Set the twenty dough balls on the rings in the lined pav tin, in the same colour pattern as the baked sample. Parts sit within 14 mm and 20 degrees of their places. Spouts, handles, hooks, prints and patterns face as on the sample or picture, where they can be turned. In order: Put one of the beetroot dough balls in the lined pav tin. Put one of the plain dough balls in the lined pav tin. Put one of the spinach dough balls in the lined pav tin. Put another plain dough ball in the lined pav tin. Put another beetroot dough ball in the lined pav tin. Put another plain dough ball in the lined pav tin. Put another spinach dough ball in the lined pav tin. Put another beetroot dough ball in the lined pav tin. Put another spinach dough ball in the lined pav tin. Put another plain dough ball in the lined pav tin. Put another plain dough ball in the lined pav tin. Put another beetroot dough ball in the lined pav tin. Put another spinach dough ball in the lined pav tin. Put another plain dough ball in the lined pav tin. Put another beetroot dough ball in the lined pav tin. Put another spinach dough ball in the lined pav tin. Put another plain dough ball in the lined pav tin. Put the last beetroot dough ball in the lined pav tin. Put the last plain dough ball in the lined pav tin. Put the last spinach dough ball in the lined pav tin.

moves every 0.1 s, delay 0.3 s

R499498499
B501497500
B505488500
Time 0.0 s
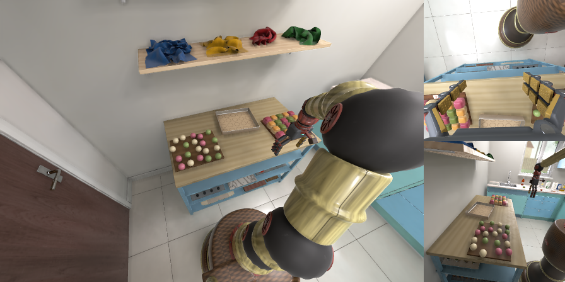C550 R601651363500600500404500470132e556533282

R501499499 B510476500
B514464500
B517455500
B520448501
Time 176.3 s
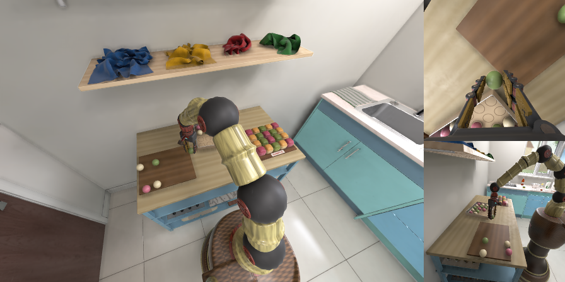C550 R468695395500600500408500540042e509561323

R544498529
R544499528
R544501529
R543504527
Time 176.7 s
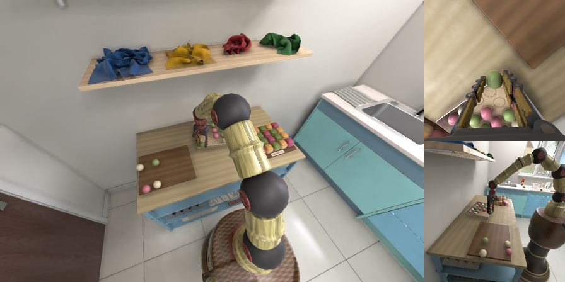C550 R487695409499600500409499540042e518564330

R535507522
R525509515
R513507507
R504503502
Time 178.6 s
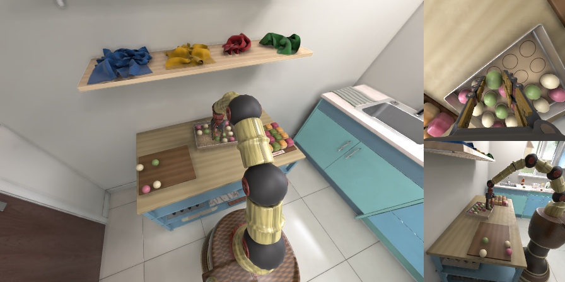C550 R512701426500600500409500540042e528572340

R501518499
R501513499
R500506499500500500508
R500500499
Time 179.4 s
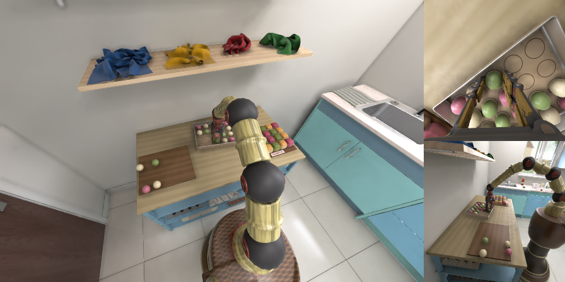C550 R512711426500600500409500540043e528577344

hold
hold
R501490499
R500480499
R497470496
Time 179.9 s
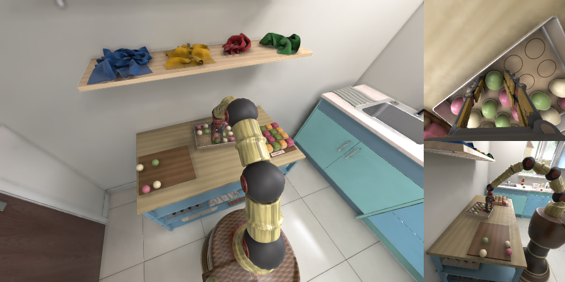C550 R512711426500600500409500540051e528577344

R491467490500501500505
R479473479
R467483468500501500500
R460491463500501500500
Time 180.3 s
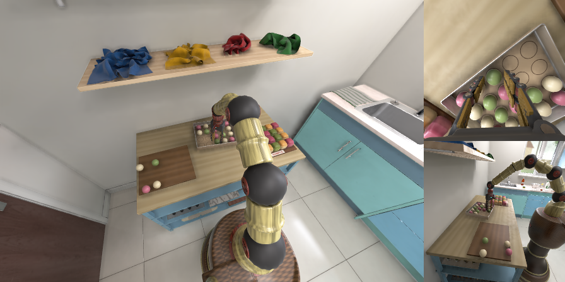C550 R511702424500600500409500541050e528573341

R459495462500502500500
R459498462
R460499462499501500500
R461498463499501501500
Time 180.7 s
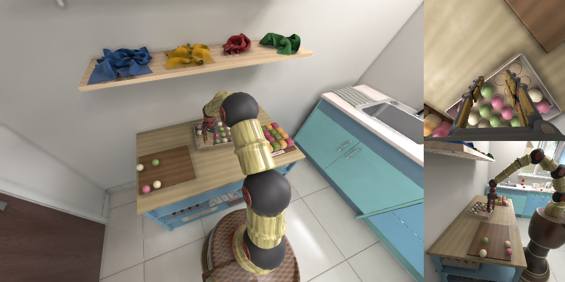C550 R496695411500600501409500542055e523564332

R461498463499502501500
R461498462
R461498462500501500500
R461498463500502501500
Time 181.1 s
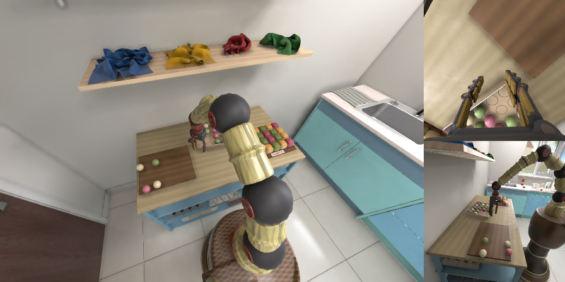C550 R479695395500600500410500544056e515560323

R461498463499502501500
R461499463
R461499462499501501500
R461498462500502501500
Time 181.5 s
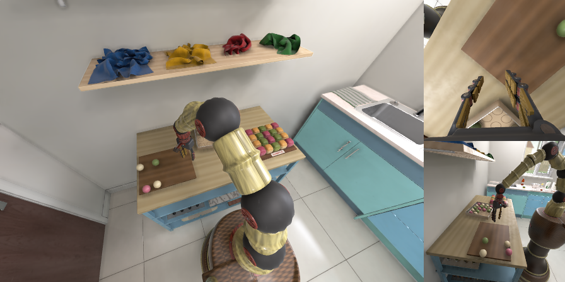C550 R461695379500600501412500547056e507557315

R461498463
R461498463499501501500
R461499463499502501500
R461500463
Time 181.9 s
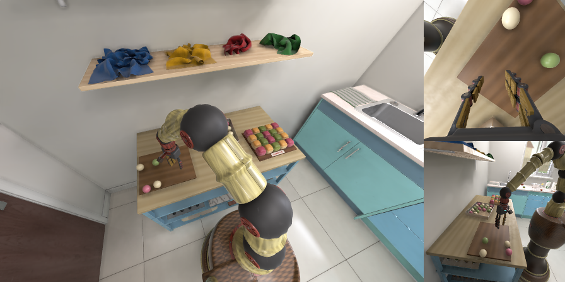C550 R443695363500600501413500549055e499556307

R462501464
R468503470500501501500
R477504477
R489503487499501501500
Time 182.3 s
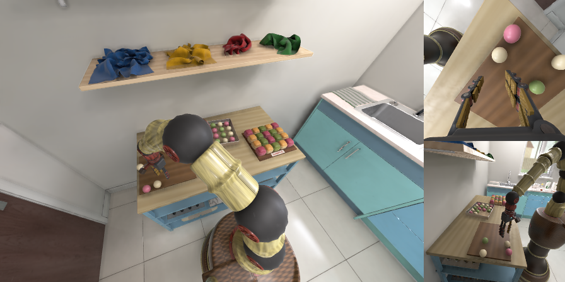C550 R426696347500600501414500550056e491557300

R497501496
R500500500
hold
R501498499500500500500
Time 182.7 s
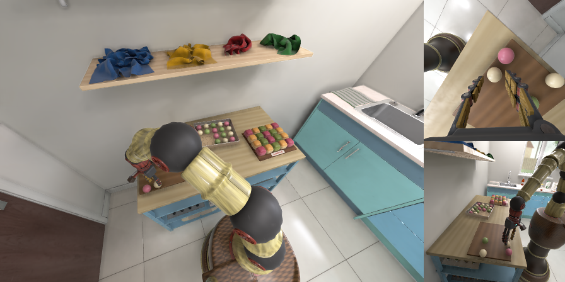C550 R417698339500600500414500552056e485560297

hold
R501499499
R502506500
R502514500
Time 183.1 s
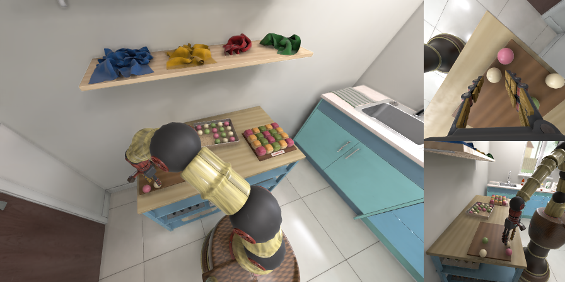C550 R417698338500600500414500552056e484560297

R502519500
R502518500
R502512499
R501505499
